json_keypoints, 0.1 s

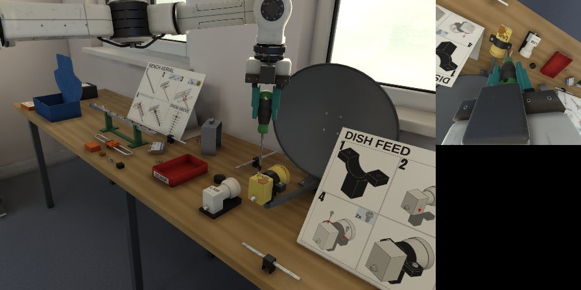R 807 -429 302, 0 -1 -100, -47 88 -1, 33. Base. Camera 169 -772 526, 74 55 -39, 61 -79 2
{"arm": {"points": [806.5, -428.4, 422.0, 819.0, -452.5, 302.1, 794.2, -405.8, 301.8]}, "base": [0.0, 0.0, 0.000]}

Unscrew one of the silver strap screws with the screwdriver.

{"arm": {"points": [806.1, -428.9, 414.6, 806.3, -439.6, 294.6, 805.5, -419.6, 294.5]}, "base": [-0.1, 0.0, 0.000]}
